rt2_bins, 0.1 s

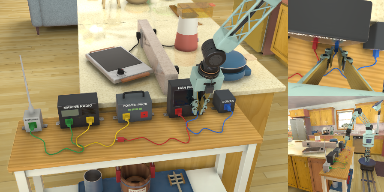R 743 -528 61, 0 -27 -96, -100 1 0, 14. Base. Camera 1234 670 916, -16 -83 -53, -98 18 1

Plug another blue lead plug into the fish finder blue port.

0 128 128 128 129 129 129 214 128 128 128
